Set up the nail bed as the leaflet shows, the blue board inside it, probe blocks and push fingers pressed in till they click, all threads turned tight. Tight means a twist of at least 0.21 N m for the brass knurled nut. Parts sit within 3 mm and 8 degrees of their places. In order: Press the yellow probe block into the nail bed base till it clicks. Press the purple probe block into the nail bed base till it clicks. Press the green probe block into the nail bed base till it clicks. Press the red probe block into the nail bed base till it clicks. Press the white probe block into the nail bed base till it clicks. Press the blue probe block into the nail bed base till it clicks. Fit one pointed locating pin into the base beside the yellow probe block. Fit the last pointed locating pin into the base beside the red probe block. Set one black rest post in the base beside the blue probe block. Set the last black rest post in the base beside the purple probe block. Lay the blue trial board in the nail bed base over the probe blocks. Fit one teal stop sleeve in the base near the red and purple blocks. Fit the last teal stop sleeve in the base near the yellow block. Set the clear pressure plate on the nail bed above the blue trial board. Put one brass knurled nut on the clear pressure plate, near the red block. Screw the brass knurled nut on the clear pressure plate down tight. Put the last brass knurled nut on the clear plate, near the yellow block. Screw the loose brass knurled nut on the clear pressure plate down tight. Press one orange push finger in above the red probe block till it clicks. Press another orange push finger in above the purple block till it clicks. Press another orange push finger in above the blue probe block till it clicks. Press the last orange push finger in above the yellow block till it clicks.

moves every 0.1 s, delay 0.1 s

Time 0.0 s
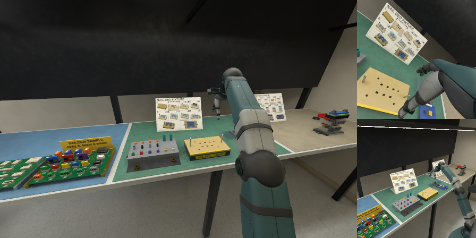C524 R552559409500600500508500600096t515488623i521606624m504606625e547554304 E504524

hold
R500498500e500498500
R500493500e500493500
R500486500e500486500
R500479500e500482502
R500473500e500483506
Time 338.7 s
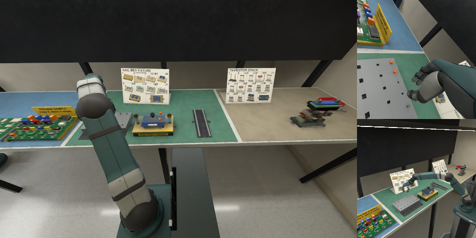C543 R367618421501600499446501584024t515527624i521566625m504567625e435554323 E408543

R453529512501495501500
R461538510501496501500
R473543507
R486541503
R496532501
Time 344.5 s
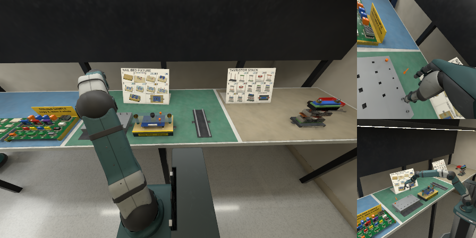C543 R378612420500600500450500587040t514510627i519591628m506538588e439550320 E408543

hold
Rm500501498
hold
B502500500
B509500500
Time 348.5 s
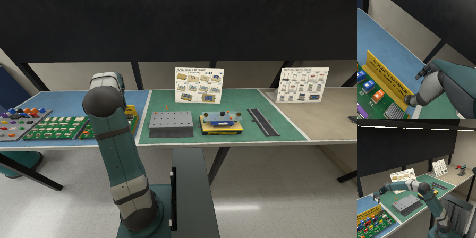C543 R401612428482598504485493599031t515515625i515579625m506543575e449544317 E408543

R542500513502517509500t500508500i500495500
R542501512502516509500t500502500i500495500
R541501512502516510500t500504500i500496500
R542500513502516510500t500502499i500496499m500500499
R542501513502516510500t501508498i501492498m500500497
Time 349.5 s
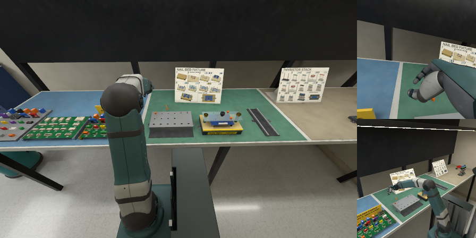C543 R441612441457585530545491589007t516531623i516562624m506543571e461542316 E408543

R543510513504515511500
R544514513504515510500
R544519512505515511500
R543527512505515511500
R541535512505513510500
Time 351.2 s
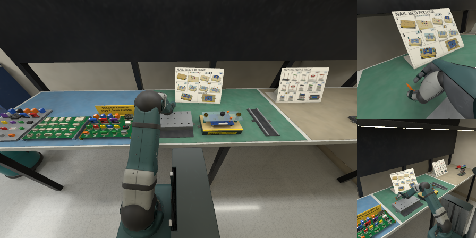C543 R475648453452565559578501563014t515526624i516568625m506544574e472558336 E408543

R500516500
R500519500
R500515500
R500508499
hold
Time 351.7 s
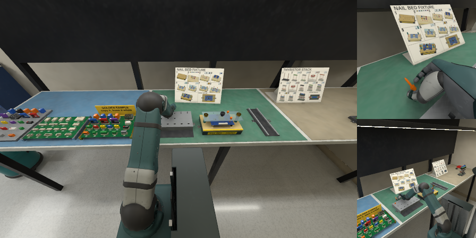C543 R475654453452565559578501563014t515526624i516568625m506544574e473561339 E408543

R500500500
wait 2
Rt500504500i500497500
hold
Rt500504500
Rt500503500i500497500
Rt500503500
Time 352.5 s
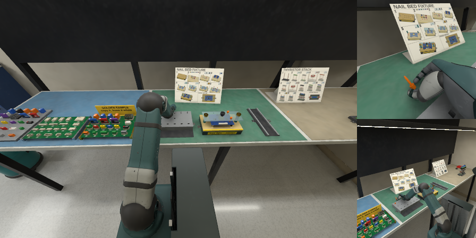C543 R475655453452565559578501563009t515530624i516565625m506544574e473562339 E408543

Rt500503500i500497500
Rt500503500i500497500
Rt500503500i500497500
Rt500503500i500497500
Rt499503500i500497500
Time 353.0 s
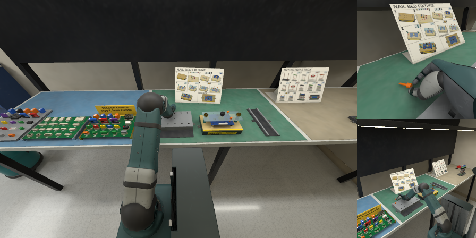C543 R475655453452565559578501563002t516535624i516561625m506544574e473562339 E408543

Rt499503500i500497500
Rt499503500i500496500
Rt500498500
Ri500496500
Ri500496500
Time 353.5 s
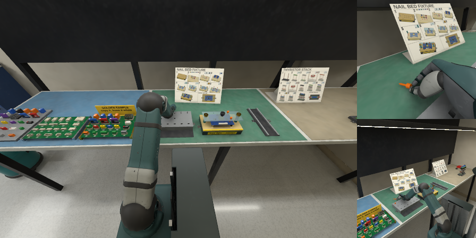C543 R475655453452565559578501563000t515537624i516556625m506544574e473562339 E408543

Ri500496500
Rt500502500i500499500
Rt501506499i501496498m500500498
R500494500t500504500i500498500m499500500
R500484500t500503501m500500501
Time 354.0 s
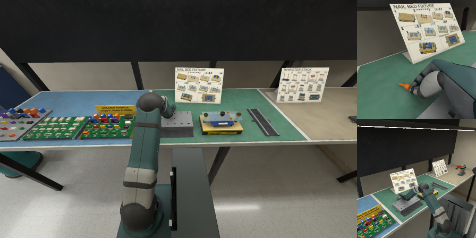C543 R475655453452565559578501563000t515538624i517551625m506544573e473562339 E408543

R501472498500499499500t500503500m500500501
R502463494498498496500t500505500
R505464490497496492500t500505498i501495498m500500499
R507473486495493488500m500500497
R508484483494491485500m500500497
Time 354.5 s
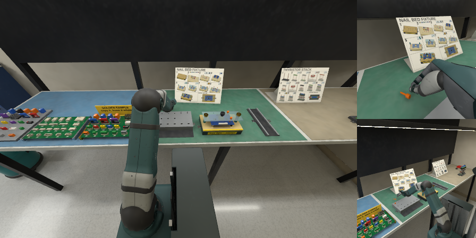C543 R476640450455570556575496566000t515540625i517551625m506544574e473554332 E408543

R508490482494491484500m500500497
R509492482494491485500m500500497
R509494482493490485500
R508494482493490485500m500500498
R508496482493490485500
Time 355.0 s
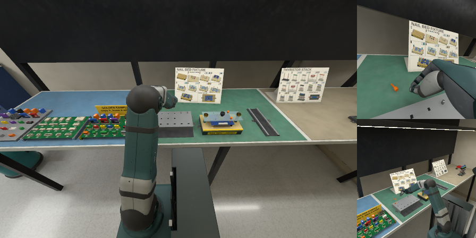C543 R481636440468586540560485578000t515540624i517551625m506544569e473547323 E408543

R508497482493490486500
R508497482493489486500
R508497482493489486500
R509498482494489486500i501497499
R509498482493489487500
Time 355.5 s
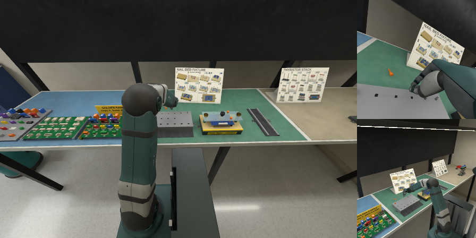C543 R486635430486596525540482590000t515540624i517551625m506544568e474543317 E408543

R508499481493488487500t500503499
R508499481493488487500
R509500482493488487500
R509501482493488488500
R508501482493488488500
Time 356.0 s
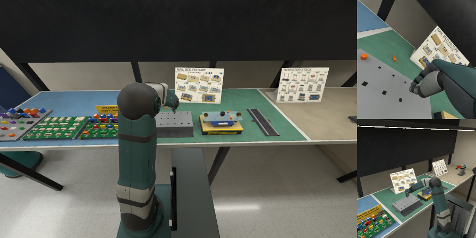C543 R492635420505599513516487598000t515540624i517551625m506544568e474539311 E408543

R508503481493487488500
R508505481493487488500
R508509484494489490500
R507514487495491492500
R505517491496494495500
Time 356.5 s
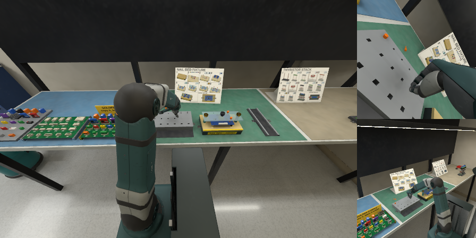C543 R496637410523597505493497600000t515540624i517551625m506544568e474538308 E408543

R502517495
R501513498
R500506500500500500500
Ri500497499
hold
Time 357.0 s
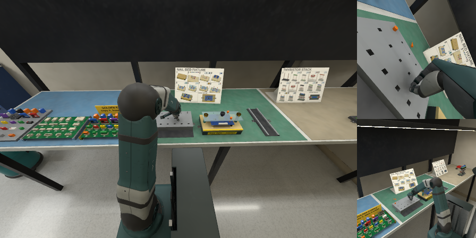C543 R497643409526597503489500599000t515540624i517551625m506544568e475539310 E408543

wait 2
R500488500
R501475502
R502460507
R504454515
R508455528
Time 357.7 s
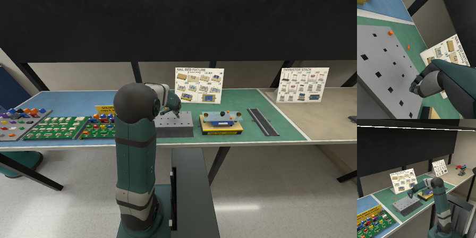C543 R497634410526597503489500599000t515540624i517551625m506544568e474537306 E408543

R512463540
R515476550
R516487554500501500500
R516495556
R516499554
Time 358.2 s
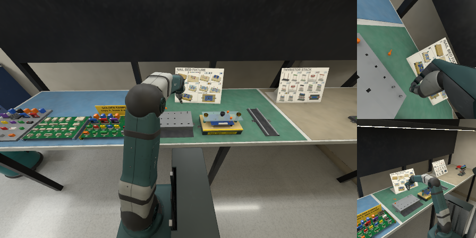C543 R503618430526597502490501599000t515540624i517551625m506544568e477543318 E408543

R514501548
R512501541t500502499
R508501530
R506501520
R503500510
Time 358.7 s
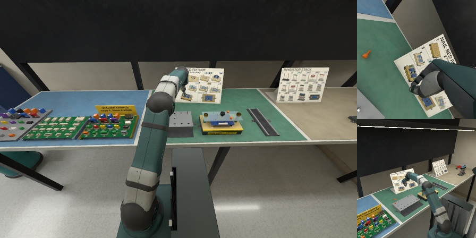C543 R510618453526597501491501600000t515539624i517551625m506544568e482562338 E408543

Rt500503499
hold
hold
B504500500
B515500500
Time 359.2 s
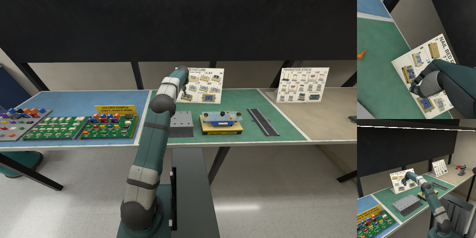C543 R511618456526597502491500600000t515539624i517551625m506544568e483565340 E408543

B530500500
B545500500
B554500500
B559500499
B557500499
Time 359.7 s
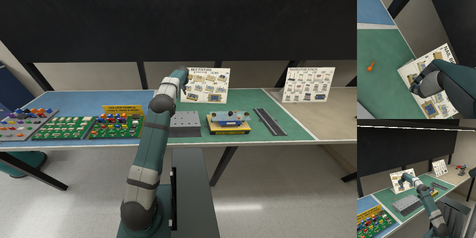C543 R511618456526597502490500600000t515539624i517551625m506544568e482565340 E408543

B551500499
B539500500
B524500500
hold
hold
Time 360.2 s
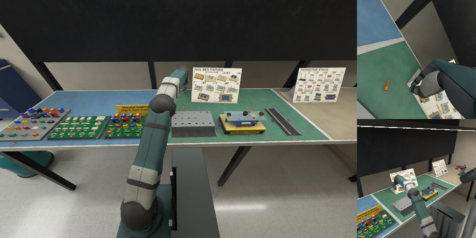C543 R511618456526596502491500600000t515539624i517551625m506544568e483565340 E408543

hold
hold
hold
hold
R501500500501503502500
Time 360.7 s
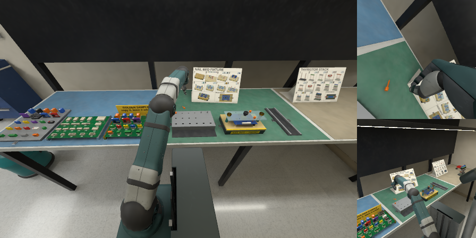C543 R511618456526597502490500600000t515539624i517551625m506544568e483565340 E408543

R500500500503506504500t500500499i500501500m500500501
R501499499505510507500t500492500i499510501m500500503
R502499499506513509500t500486501i498517501m500500506
R502499499507514511500t500487501i498516500
R501500499507514511500m500500502
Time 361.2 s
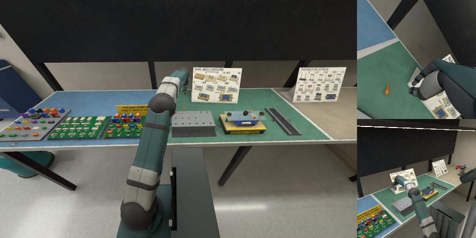C543 R511618456517598505504494600004t515533624i516560626m506543572e483563338 E408543

R501500499507514511500m500500501
R502500499507514512500
R502500498507514512500
R501500498507514512500
R501500498508514512500
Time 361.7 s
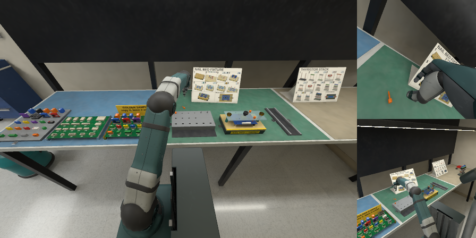C543 R511618456500599516531485594017t515525624i515569626m506544574e483559334 E408543

R502500499508513512500t500501500
R502500499508513512500
R502501498508513513500
R501501498508513513500
R501501498508512513500
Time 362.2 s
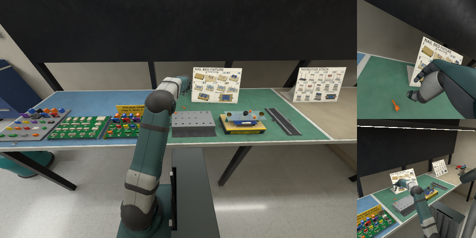C543 R511618456484594531556482581016t515526624i515569626m506544575e483555331 E408543

R502501498508512513500
R502502498508512513500
R501505498508512513500
R501510498508511514500
R501517499508511514500
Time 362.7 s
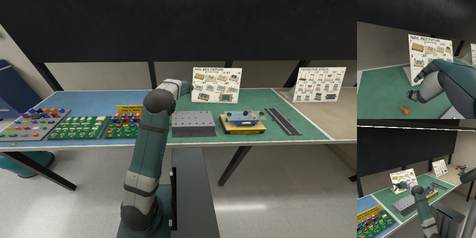C543 R511618455472582549576488564016t515526624i515569626m506544575e483553329 E408543

R501525499508510514500
R500539499507509512500
R500548498506507510500
R501548499504505506500
R501540500502502503500
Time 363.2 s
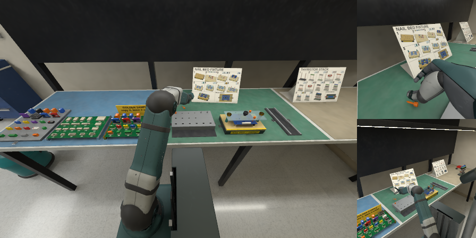C543 R511634455465568564587499549016t515526624i515569626m506544575e484557332 E408543

R500530500501501501500
R500520499
R500510499
hold
R500500500
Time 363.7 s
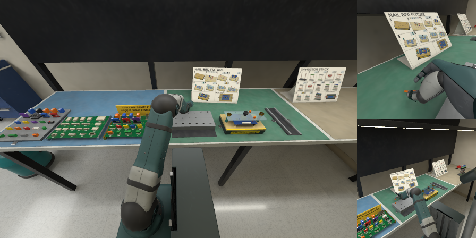C543 R511648455464565567588500547016t515526624i515569626m506544575e485563337 E408543

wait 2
R500508501
R500516502
R499518502
R499514501
R500508499
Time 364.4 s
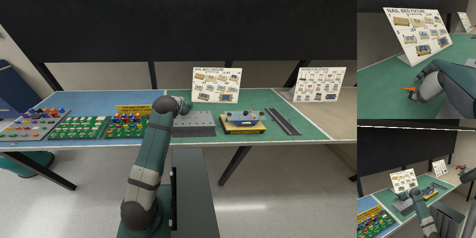C543 R511653456464565567588500547016t515526624i515569626m506544575e486566339 E408543

hold
hold
R500500500
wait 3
R499499499
hold
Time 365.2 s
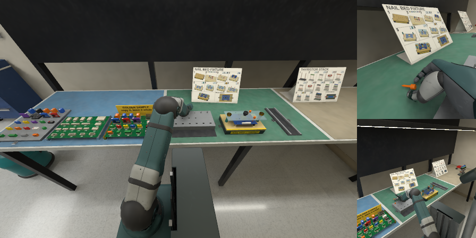C543 R511655456464565567588500547016t515526624i515569626m506544575e486567340 E408543

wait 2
Rt500505500i500496500
R501501499
Rt500505500i500496500
Rt500504500i500496500
Rt500504500i500496500
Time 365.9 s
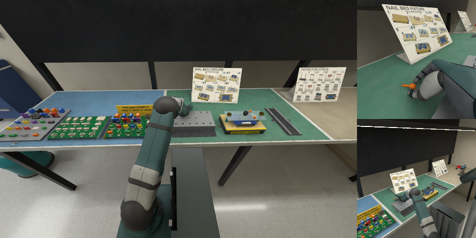C543 R511655455464565567588500547009t515530624i515566626m506544574e486567340 E408543

Rt500504500i500496500
Rt500504500i501496500
Rt500504500i501496500
Rt500501500i500498500
Rt500504498i500496498m500500499
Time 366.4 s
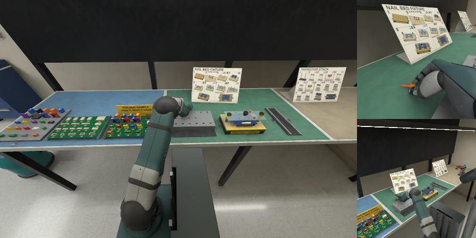C543 R511655455464565567588500547002t515535625i516561626m506544574e486567340 E408543

Rt501507497i501492497m500500497
Rt501508497
Rm500500497
Ri501492498m500500497
Rm500500497
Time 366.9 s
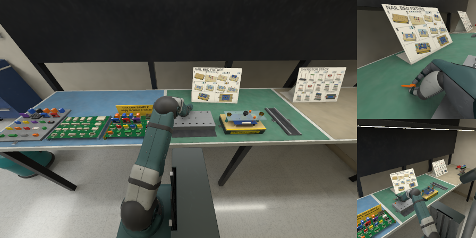C543 R511655455464565567588500547001t515536624i516560625m506544572e486567340 E408543

R499498500m500500497
R499488500
R499476500m500500497
R497462497499498497500
R493455494497495494500m500500497
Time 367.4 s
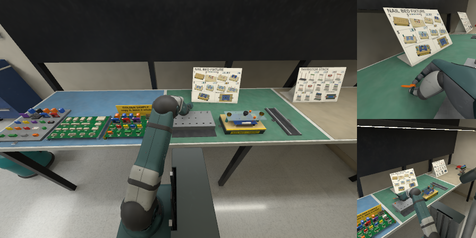C543 R511650455464565567588500547001t515536624i516559625m506544567e486564338 E408543

R487459490496492490500t501508498i501492497m500500497
R483468487495490488500
R481477486494488486500m500501498
R480482486494487486500
R479486486494487486500
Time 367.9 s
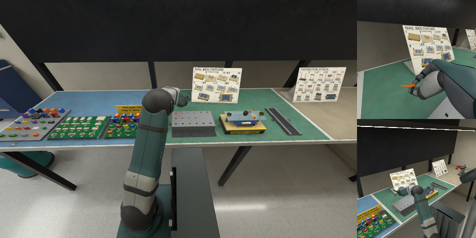C543 R505632450468576557579489560001t515536624i516559625m507544563e481552328 E408543

R479487486494487486500
R479488486494487486500
R479489486495487486500
R479491485495487486500
R480491486495487486500
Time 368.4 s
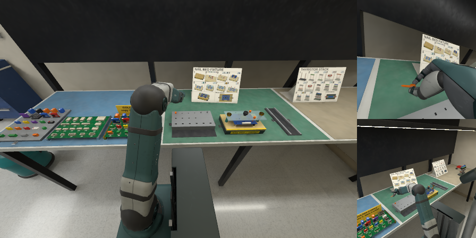C543 R495626442477588542559478578001t515536624i516559625m507545563e476545320 E408543

R479491486495487487500
R479491486496486487500
R479491485496486487500
R479491486496486487500
R480492486496486487500
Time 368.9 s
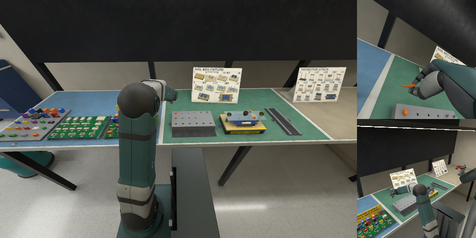C543 R486622434491595531532473591001t515536624i516559625m507545563e472540313 E408543

R480492486496486487500
R480492485496486487500
R480492485497486487500
R480492486497485487500
R480492486497485487500
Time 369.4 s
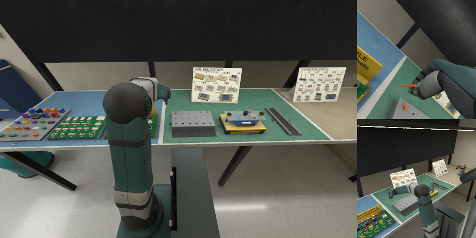C543 R476618426507597525502475597001t515536624i516559625m507545563e469536305 E408543

R480492485497485487500
R480492485498485488500
R480493485498485488500
R480493485498485488500
R481493485498485488500
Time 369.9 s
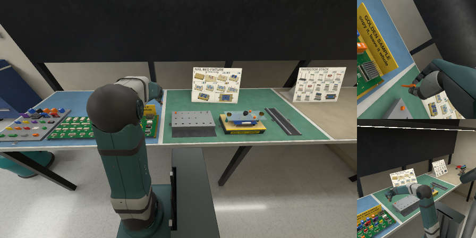C543 R467614418523594525471482594001t515536624i516559625m507545563e467534298 E408543

R481493485498485488500
R481493486498485488500
R482494486499486489500
R484494488499487490500
R487495489499489492500
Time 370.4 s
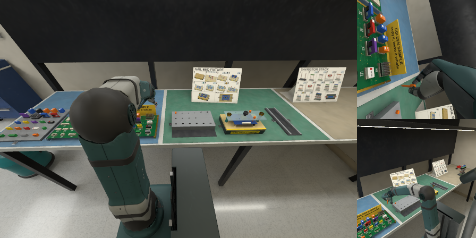C543 R459610411535588531444493583001t515536624i516559625m507545563e465532291 E408543

R490496492499492494500
R493498495500495496500
R496499498500497498500
hold
hold
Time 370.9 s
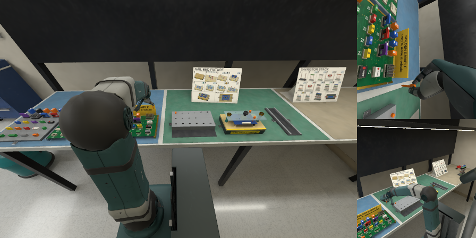C543 R455608408540585536434500575001t515536624i516559625m507545563e465531287 E408543

hold
hold
B498500500
B493500500
B486500500
B477500500
